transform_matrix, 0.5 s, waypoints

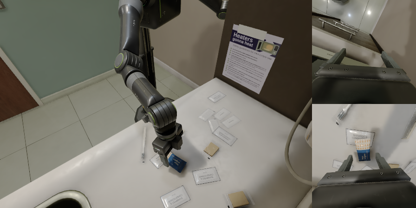R 553 -627 52, 14 1 -99, -1 100 0, 70. L 607 428 91, 0 0 -100, 0 100 0, 110. Camera 724 -884 616, -47 54 -70, 80 59 -8
right matrix: -0.990 -0.007 0.138 0.553 -0.006 1.000 0.005 -0.627 -0.138 0.004 -0.990 0.052; gripper: 0.070
left matrix: -1.000 0.000 -0.002 0.607 0.000 1.000 0.002 0.428 0.002 0.002 -1.000 0.091; gripper: 0.110

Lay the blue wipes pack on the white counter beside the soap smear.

right matrix: -0.990 -0.005 0.144 0.557 -0.005 1.000 0.000 -0.627 -0.144 -0.001 -0.990 0.017; gripper: 0.060
left matrix: -1.000 0.000 -0.001 0.607 0.000 1.000 0.001 0.428 0.001 0.001 -1.000 0.091
